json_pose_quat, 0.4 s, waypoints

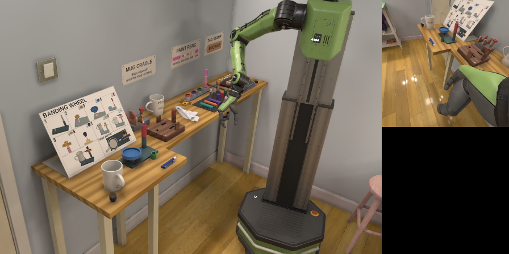R 231 -332 85, 20 39 -90, 51 -83 -25, 24, tips 15 19 124, 15 74 125, 7 43 74, -10 40 66. Base. Camera 1767 24 892, -83 -30 -47, -37 93 5
{"arm": {"position": [0.231, -0.332, 0.085], "rotation": [0.170, -0.944, -0.242, -0.147], "gripper": 0.024, "thumb": [0.015, 0.019, 0.124], "index": [0.015, 0.074, 0.125], "middle": [0.007, 0.043, 0.074], "ring": [-0.010, 0.040, 0.066]}, "base": [0.000, 0.000, 0.000]}

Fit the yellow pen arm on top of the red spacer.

{"arm": {"position": [0.132, -0.459, 0.064], "rotation": [0.095, -0.988, -0.121, -0.028]}}
